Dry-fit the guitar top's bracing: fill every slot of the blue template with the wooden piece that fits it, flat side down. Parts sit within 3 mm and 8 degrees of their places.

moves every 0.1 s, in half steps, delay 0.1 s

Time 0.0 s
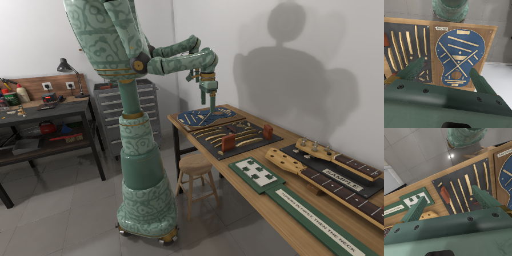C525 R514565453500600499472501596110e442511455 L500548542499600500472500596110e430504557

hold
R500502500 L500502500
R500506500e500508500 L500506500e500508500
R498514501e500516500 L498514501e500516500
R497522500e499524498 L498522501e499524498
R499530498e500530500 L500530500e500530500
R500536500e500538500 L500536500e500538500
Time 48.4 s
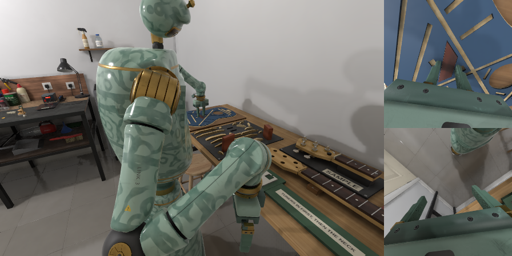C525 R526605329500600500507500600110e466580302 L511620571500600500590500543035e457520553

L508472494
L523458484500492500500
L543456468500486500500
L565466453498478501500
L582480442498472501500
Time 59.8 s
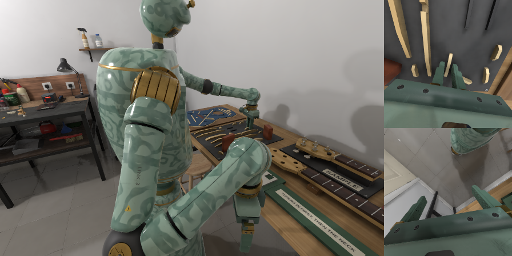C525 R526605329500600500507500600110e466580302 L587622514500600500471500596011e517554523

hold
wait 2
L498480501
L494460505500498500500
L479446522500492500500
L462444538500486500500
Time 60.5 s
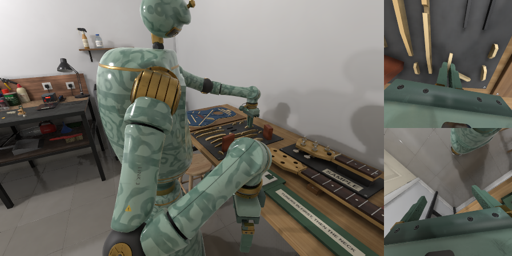C525 R526605329500600500507500600110e466580302 L587619514500600500470500595006e516552524

L442456559498480501500
L428474570498476501500
L421490578498472501500
L418498580500472503500
L418500580500472503500
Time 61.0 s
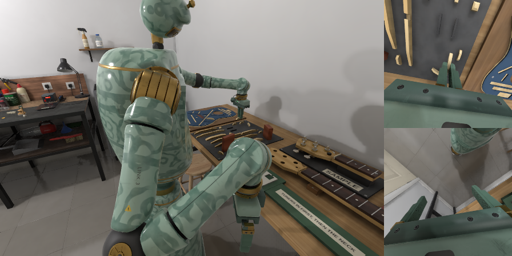C525 R526605329500600500507500600110e466580302 L572609529501600500453500588006e501546539

L420500579500472500500
L421500578500472500500
L421500578500472500500
L420500579500472500500
L420500579500472500500
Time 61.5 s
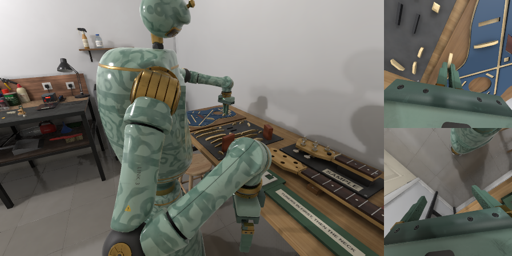C525 R526605329500600500507500600110e466580302 L552609550500600500433500574006e481539549

L420500579498472501500
L421500578500472503500
L421498581500472500500
L420498579500472500500
L420500579500472500500
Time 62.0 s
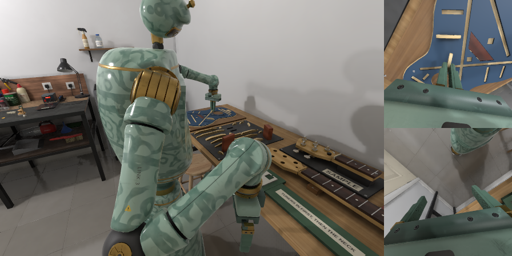C525 R526605329500600500507500600110e466580302 L531609571500600500416500554006e466529553

L423502577500472500500
L431508570501474502500
L437514563501478502500
L454524545500484500500
L468528531500490500500
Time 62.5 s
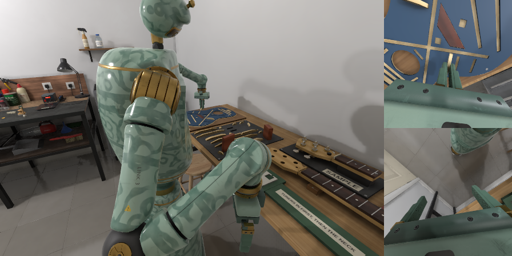C525 R526605329500600500507500600110e466580302 L512611590500600500406500533006e460523553

L484526515
L495518507
L500510500
L500502500502498499500
hold
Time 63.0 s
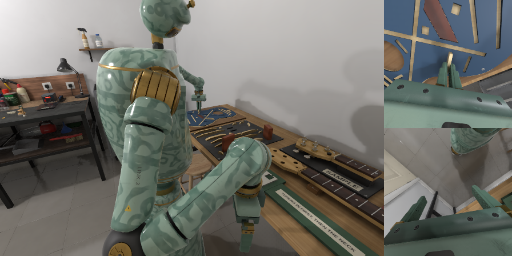C525 R526605329500600500507500600110e466580302 L508617595500600500404500529006e461526553

L499498498500500500500
hold
L500500500
hold
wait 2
L501504502
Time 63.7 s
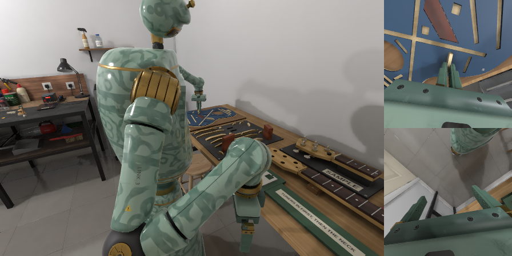C525 R526605329500600500507500600110e466580302 L508617594500600500404500528006e461525553

L501510502
L501514502502500499500
L500512500
L500508500
L500508500
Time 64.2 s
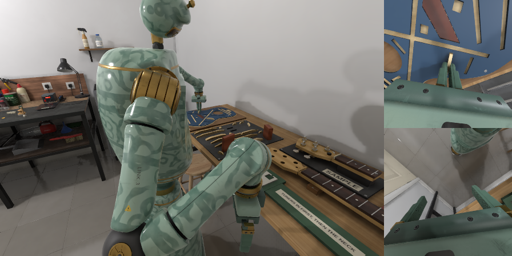C525 R526605328500600500507500600110e466580302 L508619595501600501404500528006e462527553

hold
hold
L500502500500500500510
L500502500500500500507
hold
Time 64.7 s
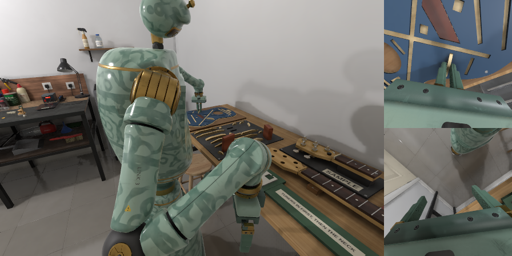C525 R526605328500600500507500600110e466580302 L508620595501600501404501528016e462527553

hold
L500494500
L500478500
L502460496498502501500
L520456477498510501500
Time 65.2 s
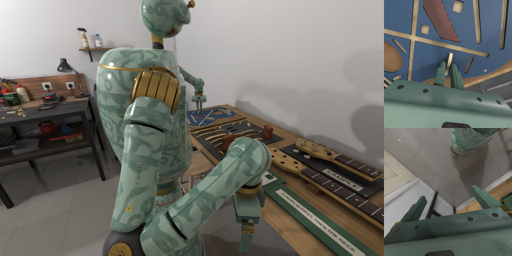C525 R526605329500600500507500600110e466580302 L508617595501600501404500528013e462527553

L542462454500518500500
L560478437500524500500
L569490430500526500505
L573498424500528500500
L571498425500528500500
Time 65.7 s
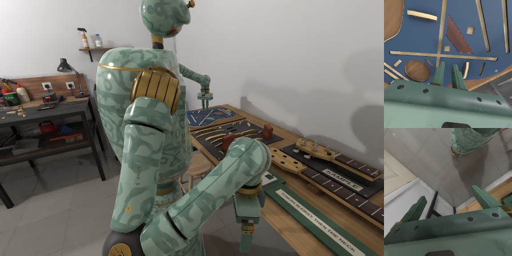C525 R526605329500600500507500600110e466580302 L522611581500600500411500546018e462525553

L571498425500530500500
L570500424500530500500
L571500425500528500500e543528494
L569500427500528500500e549528491
L571498425499530498500e554534488
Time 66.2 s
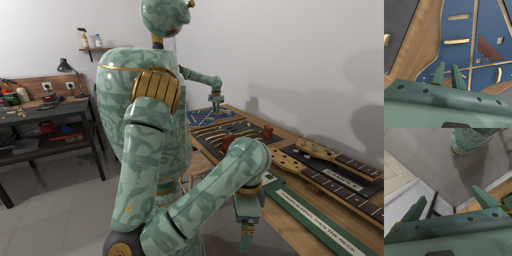C525 R526605329500600500507500600110e466580302 L540611561500600501426499567018e471533552

L568500425498528501500
L569500427500528500500
L569500427500528500500
L566504429499528498500
L560508437499524498500
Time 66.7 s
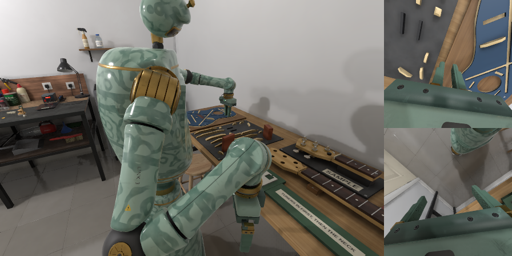C525 R526605329500600500507500600110e466580302 L558611542500600500446500584018e486542547

L547516453500518500500
L534522465500514500500
L517522479
L507518492
hold
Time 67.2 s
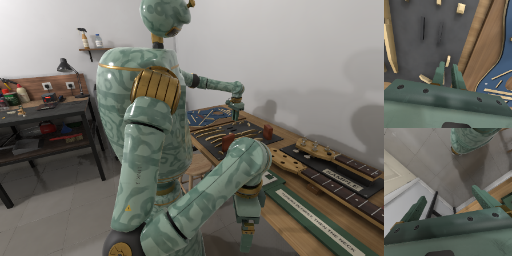C525 R526605329500600500507500600110e466580302 L568616532500600500457500590018e497548541

hold
hold
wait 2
L498508501500502500500
L498516501
L500522500502502499500
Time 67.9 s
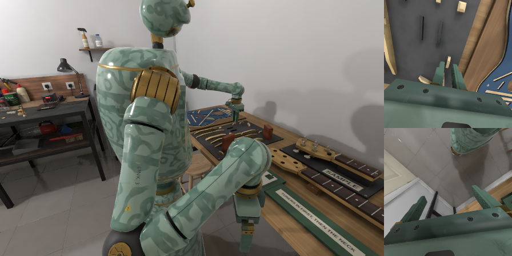C525 R526605329500600500507500600110e466580302 L567618532500600500457500590018e497548540

L500522500
L499518498
L500510500
L500504500
hold
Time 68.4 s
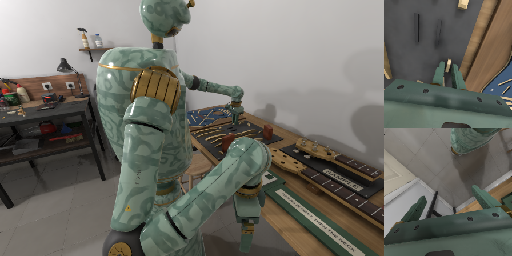C525 R526605329500600500507500600110e466580302 L568622533500600501458500591018e497551539

hold
L500498500500500500482
hold
hold
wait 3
L498480501
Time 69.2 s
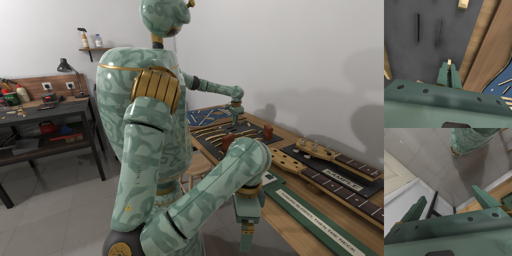C525 R526605329500600500507500600110e466580302 L568622533500600501458500591006e498551539

L498460507
L493446526
L489446547
L485456568
L483474578
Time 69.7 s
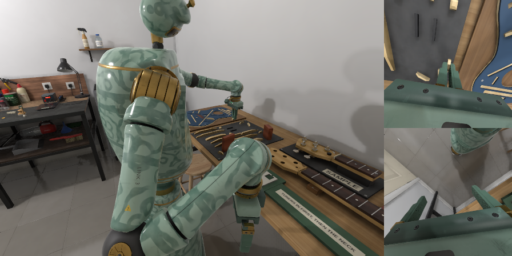C525 R526605328500600500507500600110e466580302 L566612538500600501458500591006e495546542

L481488582
L481496585500498500500
L481500585
L481502585
L482508583
